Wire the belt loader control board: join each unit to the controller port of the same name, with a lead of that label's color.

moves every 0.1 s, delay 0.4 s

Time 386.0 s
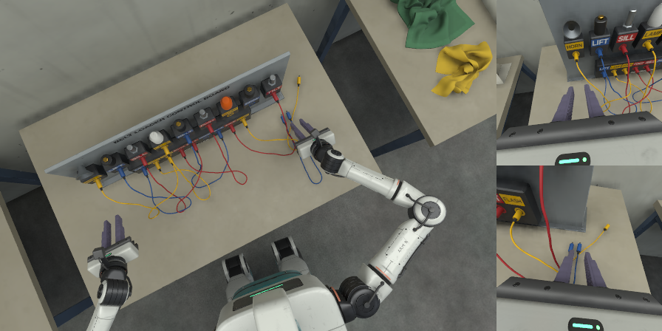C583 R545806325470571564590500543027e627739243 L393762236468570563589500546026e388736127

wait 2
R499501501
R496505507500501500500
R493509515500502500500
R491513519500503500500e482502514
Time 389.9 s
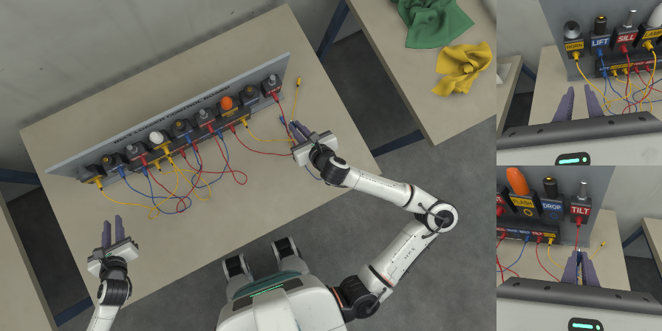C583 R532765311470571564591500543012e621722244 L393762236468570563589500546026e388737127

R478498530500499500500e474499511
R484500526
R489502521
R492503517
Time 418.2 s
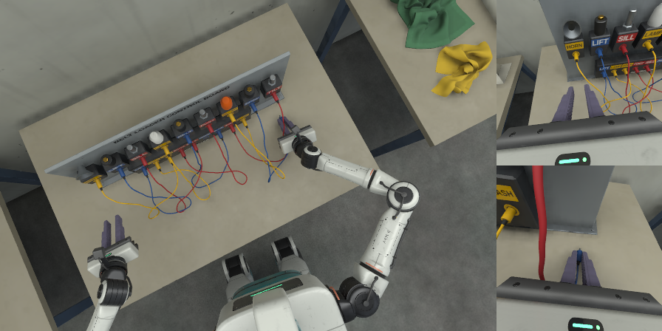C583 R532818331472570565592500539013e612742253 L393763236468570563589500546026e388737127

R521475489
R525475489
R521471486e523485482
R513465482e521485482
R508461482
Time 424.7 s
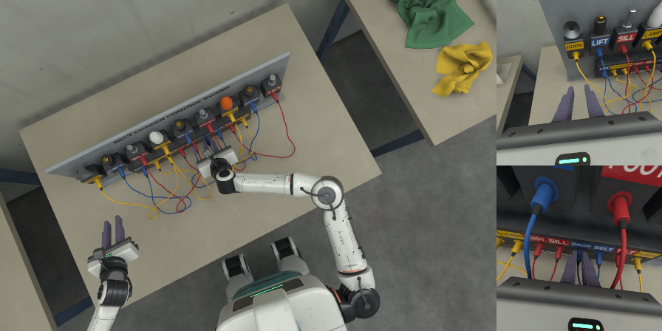C583 R461800307468571562589500545013e555732257 L393763236468570563589500546026e388737127

R501498500500500500514
hold
hold
hold
R501500498e499495499
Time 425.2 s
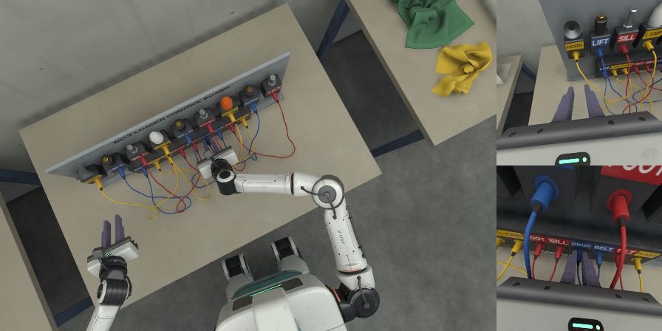C583 R461800307468571562589500546013e555732257 L393763236468570563589500546026e388737127

R504494491
R507485483
R511478478
R512473475
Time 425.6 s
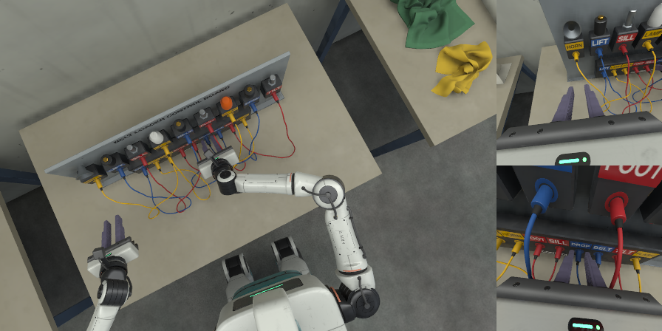C583 R462800307468571563589500545027e555731257 L393762236468570563589500546026e388737127

R513468473
R514465473
R514464472
R513465472e512474492
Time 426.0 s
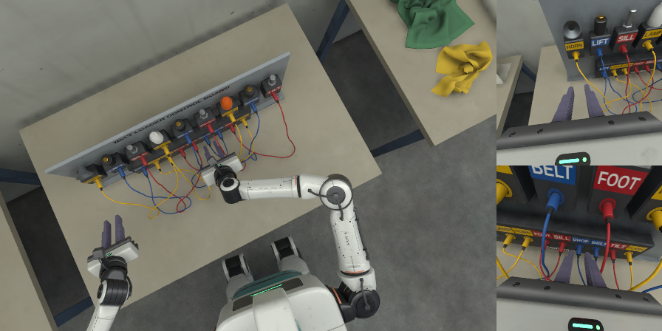C583 R466791298468571563589500546027e561724257 L393763236468570563589500546026e388737127

R513465473
R513464473
R513466474
R512470476
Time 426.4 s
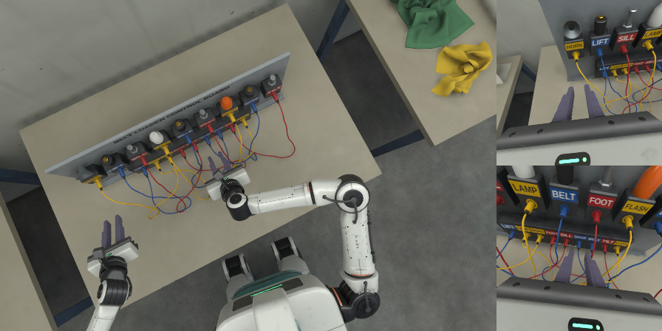C583 R473773285467571563589500546027e567713255 L393762236468570563589500546026e388737127

R509477482
R506484489
R503492494
hold
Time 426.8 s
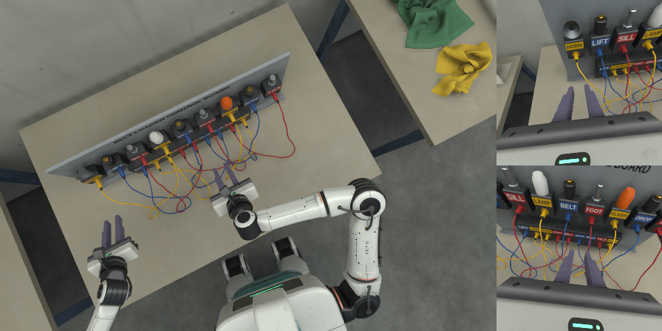C583 R478761275467571563589500546027e572704251 L393763236468570563589500546026e388737127

hold
R499500501501500500500
hold
R500500500500500500500
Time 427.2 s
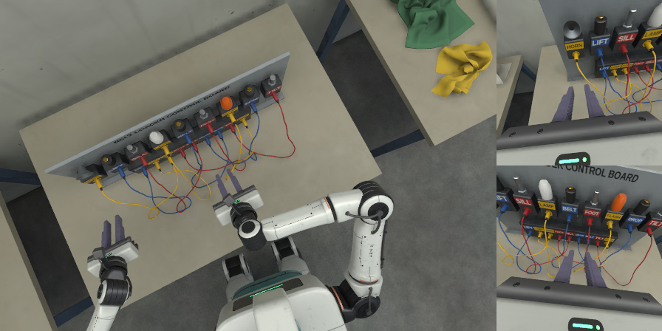C583 R480756272468571563589500546027e574702250 L393763236468570563589500546026e388737127

hold
R500500500
hold
hold
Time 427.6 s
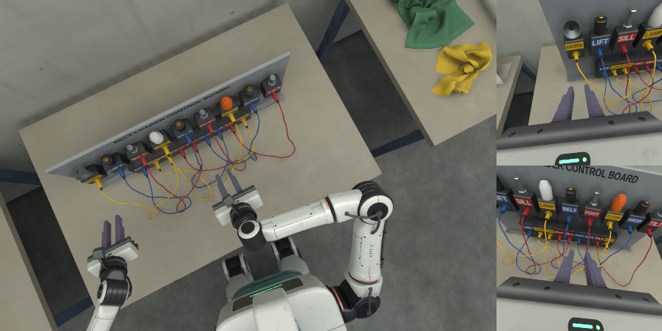C583 R480756272468571563589500546027e573702250 L393763236468570563589500546026e388737127

hold
hold
hold
hold
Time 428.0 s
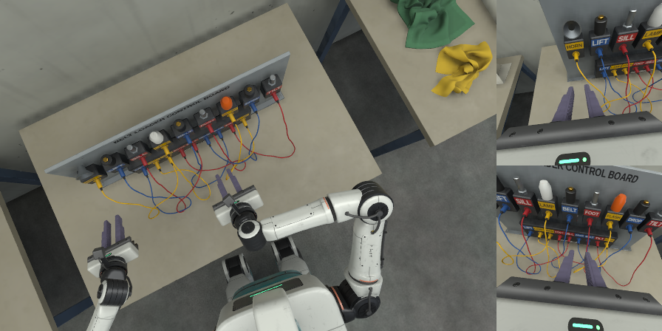C583 R480756272468571563589500546027e573702250 L393762236468570563589500546026e388737127

hold
hold
hold
hold
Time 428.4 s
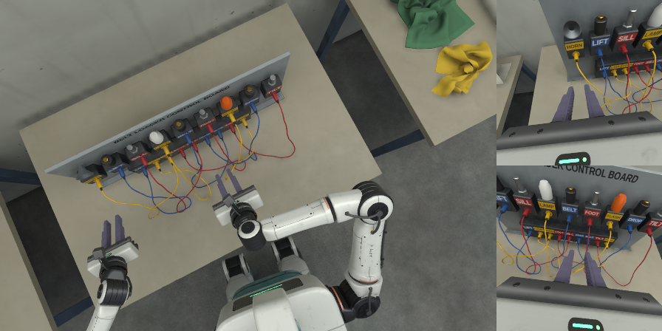C583 R480756272468571563589500546027e573702250 L393762236468570563589500546026e388737127

done
